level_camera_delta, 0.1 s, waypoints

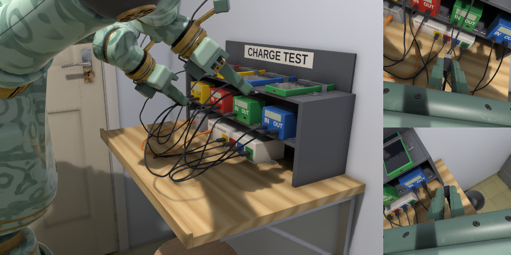R 98 128 655, 76 65 9, 12 0 -99, 11. L -29 191 820, 61 65 46, 60 1 -80, 15. Base. Camera 372, 0 30 95, 100 1 0

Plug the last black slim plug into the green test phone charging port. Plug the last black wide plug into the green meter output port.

R501483486500477500489 L537506472500513499485 B500500500
